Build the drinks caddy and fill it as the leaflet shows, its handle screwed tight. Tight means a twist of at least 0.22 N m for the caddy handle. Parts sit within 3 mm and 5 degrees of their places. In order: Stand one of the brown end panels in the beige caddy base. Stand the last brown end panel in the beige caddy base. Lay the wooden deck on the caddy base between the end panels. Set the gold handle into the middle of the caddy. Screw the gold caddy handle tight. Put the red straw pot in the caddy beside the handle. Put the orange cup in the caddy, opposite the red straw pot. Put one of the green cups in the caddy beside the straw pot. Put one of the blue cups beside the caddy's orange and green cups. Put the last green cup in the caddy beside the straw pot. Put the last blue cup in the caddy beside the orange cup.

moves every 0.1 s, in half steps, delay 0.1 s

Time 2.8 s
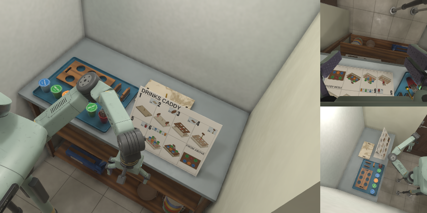C552 R502738350500600500405500531120e461705426

hold
B501498500
B503494500
B505488500
B508481500
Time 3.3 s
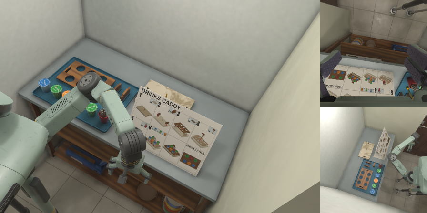C552 R503738351500600500405500531120e462705426

B510476500
B512470499
B514466499
B516463499
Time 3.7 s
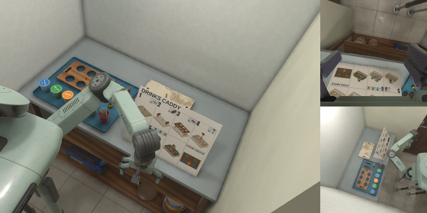C552 R517738351500600500405500531120e477705427

B517461500
B517459500
B518457500
B518458499
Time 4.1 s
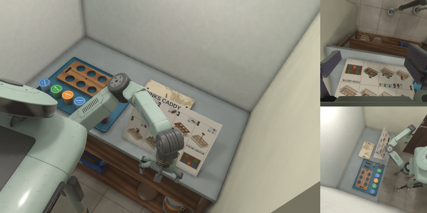C552 R536738353500600500405500531120e495705429

B517459499
B516461499
B515464500
B514468500
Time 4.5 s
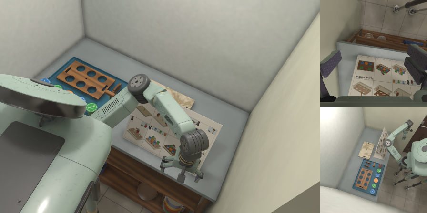C552 R554738354500600500405500532120e514705430

B511473500
B509478500
B507484500
B505490499
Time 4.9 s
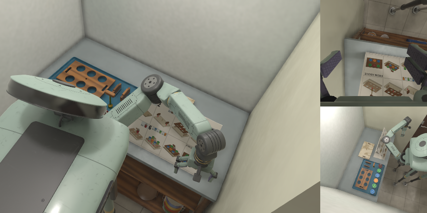C552 R565738355500600500405500532120e525705431

hold
hold
hold
hold
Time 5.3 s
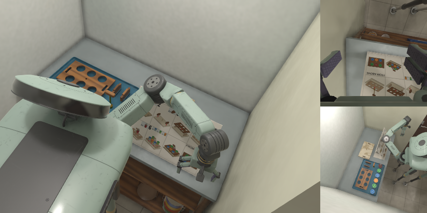C552 R566738355500600500405500532120e526705431

hold
hold
hold
R488506521500500500460
R473512543500500500460
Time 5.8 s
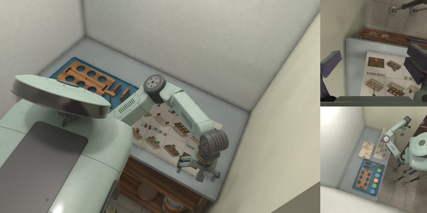C552 R566738355500600500405500532120e526705431

R453514567500500500460
R441516580500502500460
R432514585500502500460
R426510587501502502460
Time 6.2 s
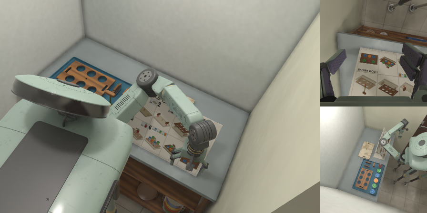C552 R555741370501600500405501533097e512711447

R421508584501504502460e400506566
R418506581501504502460e386500562
R417502579501504502462e376496551
R419502579e376506545
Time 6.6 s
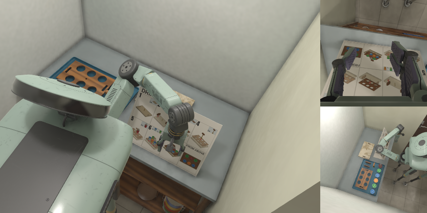C552 R538743387501600500406501535061e489712461

R417502579501504502500e366508535
R417502579e358508523
R416502582501504502500e339500507
R419502583e331494488
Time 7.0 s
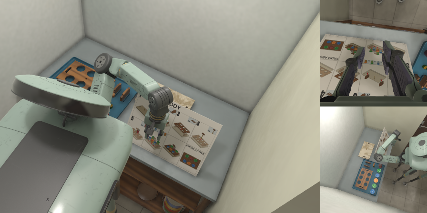C552 R523744402501600500407501537036e467714466

R419502585501504502500e331494469
R423504584501504502500e341500457
R424508585501504502500e351502443
R429510588e367502434
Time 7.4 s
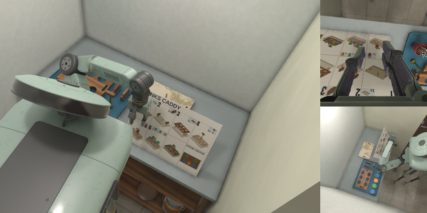C552 R504745421501600499408501539036e424715458

R431512589501504502500e381498425
R433514593e396492419
R440516595503504501500e420498432
R443520598e437500441
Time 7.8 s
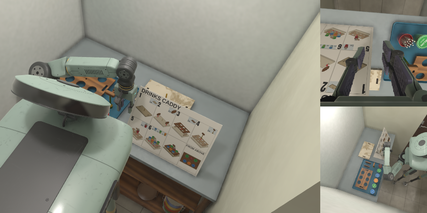C552 R490747440500600499409501542036e402715443

R448526600503504501500e459506459
R453530603e472500467
R460534605502504499500e485510486
R467538602e496522506
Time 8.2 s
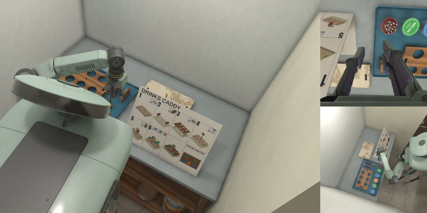C552 R480752459500600499410500544036e396716437

R476544603503504501500e505530521
R485550604e515530531
R495554603503504501500
R503558601
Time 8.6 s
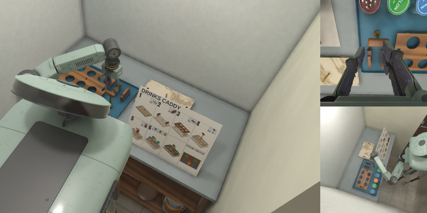C552 R474763482500600499411501546036e398723442

R512562595
R517560585
R517550562
R516540541
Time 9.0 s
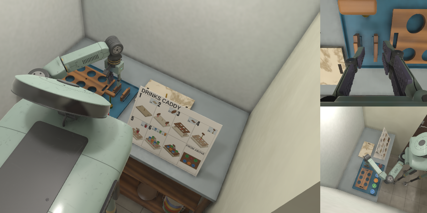C552 R476775501500600499412500547036e405730450

R511520520
hold
R501500502
hold
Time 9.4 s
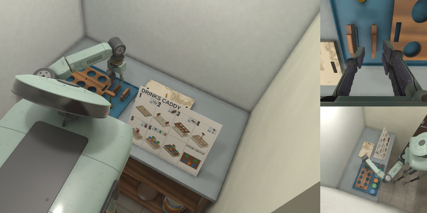C552 R478779504500600500412500547036e406731451

R500504500
R500520500
R497538499
R497552499
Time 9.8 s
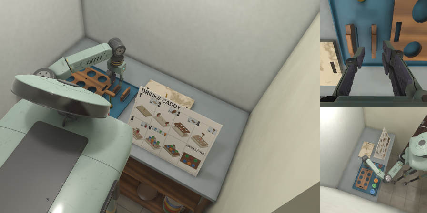C552 R478780505500600500412500547036e406732451

R498556501
R500548500
R500536500
R502520499
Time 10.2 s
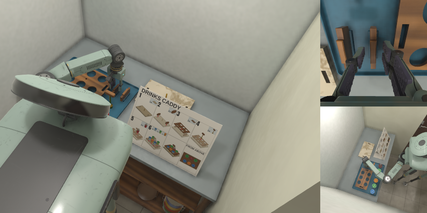C552 R477791505500600500412500547036e405737451

hold
hold
R500498500500500500474
hold
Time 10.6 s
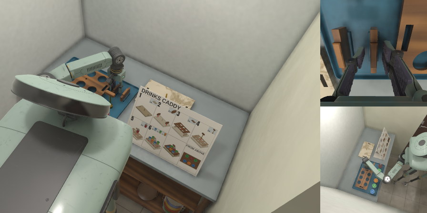C552 R477794504500600500412500547036e404738451

hold
hold
hold
hold
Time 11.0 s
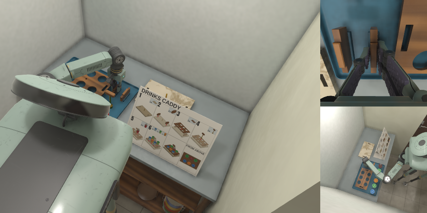C552 R477794504500600500412500547012e404738451

R500500500500500500497
hold
hold
hold
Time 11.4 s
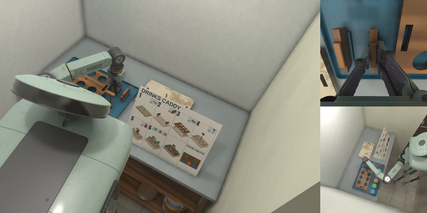C552 R477794504500600500412500547012e404738451

hold
R500480500500500500494
R502458499500500500494
R516440497500500500494
R535436492
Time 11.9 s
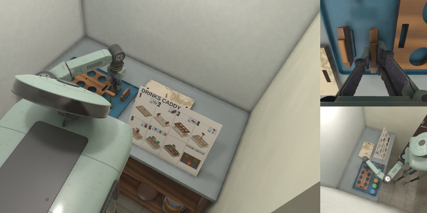C552 R478788504500600500412500547011e405736451

R559438486
R578444482
R592454479
R597466479
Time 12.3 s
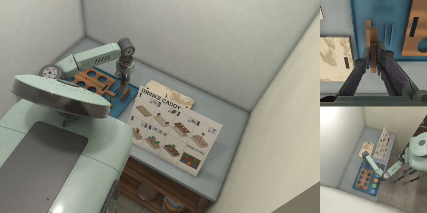C552 R494774501500600500412500547011e416727457

R602474478
R602480478
R602486478
R600492478
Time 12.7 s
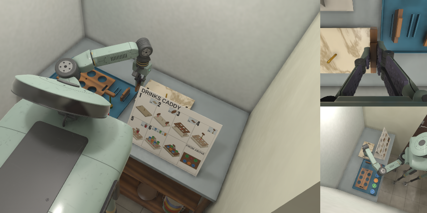C552 R513770497499600500412500547011e428724463

R600498478
R604502477
R606506476
R602508478
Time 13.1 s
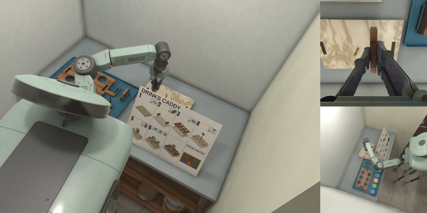C552 R534770492499600500412500547011e446722468

R602510478
R602514478
R596518478
R588518478
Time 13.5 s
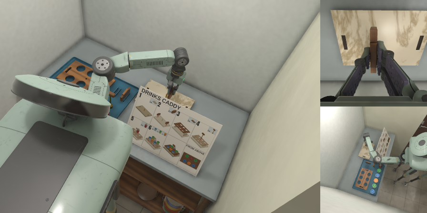C552 R559773486499600500412500547011e471724469

R567516481
R544512487
R520506495
hold
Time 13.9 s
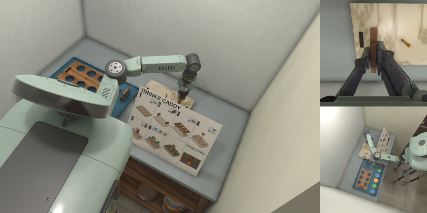C552 R569775483500600500412500547011e481725467

hold
R500500500
hold
Re497472492
Re499448485
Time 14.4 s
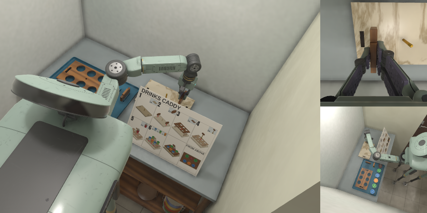C552 R569775484500600500412500547011e481725468

Re499436479
Re502436476
Re505438473
Re509442471
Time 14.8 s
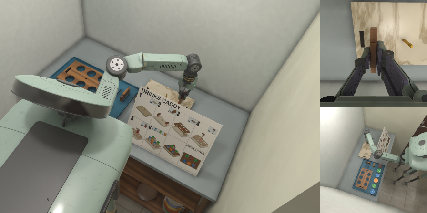C552 R569776484500600500412500547011e482710462

Re511448471
hold
hold
hold
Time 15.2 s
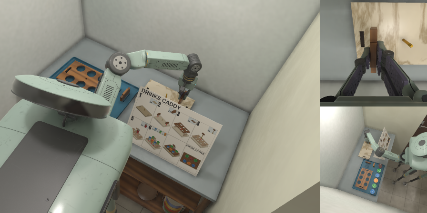C552 R569775483500600500412500547011e483703458

R513514494
R525528487e519532512
R534540482e522552520
R534544482e520562521
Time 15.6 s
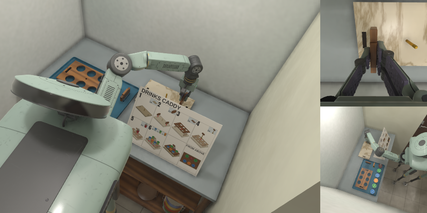C552 R572778482500600500412500547011e485706459

R525542487e514554516
R513536494e506538513
R503530497e503522508
R501526497
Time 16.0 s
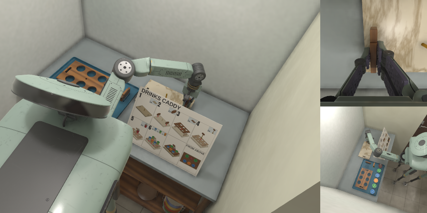C552 R577788480500600500412500547011e488718463

R500522500
R500516500
R500512500
hold
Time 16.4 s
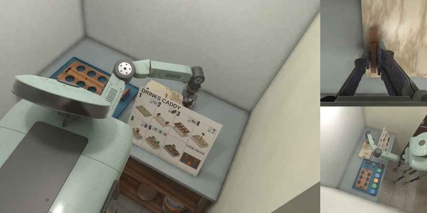C552 R577792479500600500412500547011e489719464

hold
R500502500500500500521
hold
hold
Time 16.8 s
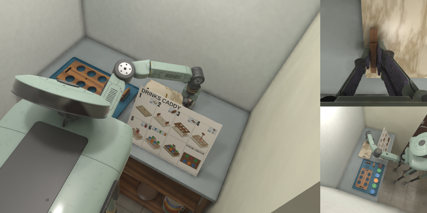C552 R577792479500600500412500547011e489719464

hold
hold
hold
hold
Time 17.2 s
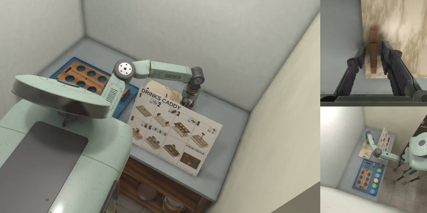C552 R577792479500600500412500547032e489719464

hold
R500478500
R498454501
R489440504
R473438507e472488505
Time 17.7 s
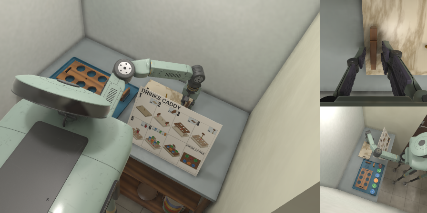C552 R577787480500600500412500547032e488717463

R444440517e443492513
R417446524498500501504e422500518
R400456530e408496515
R394466530
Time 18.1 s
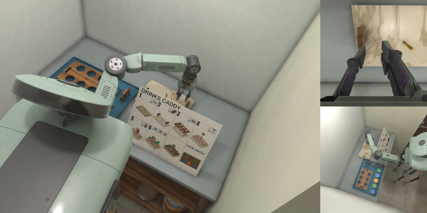C552 R566775483500600500412500547033e477715465

R391476527
R388484526
R390494525e403520500
R390500525e404530497
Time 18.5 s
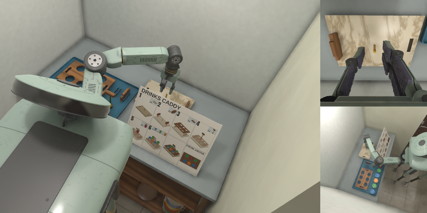C552 R540769489500600500412500547036e450714466

R390508523
R385512523
R388516519
R389522517
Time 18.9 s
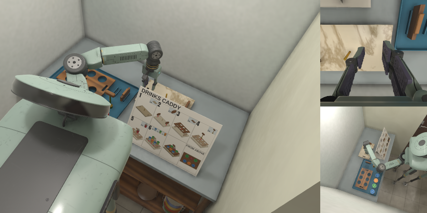C552 R517770494500600500412500547036e430718462

R395526515
R403528512
R424528507
R451524504
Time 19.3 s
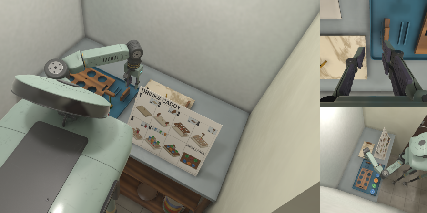C552 R495776497500600500412500547036e414722455

R475516502
hold
hold
hold
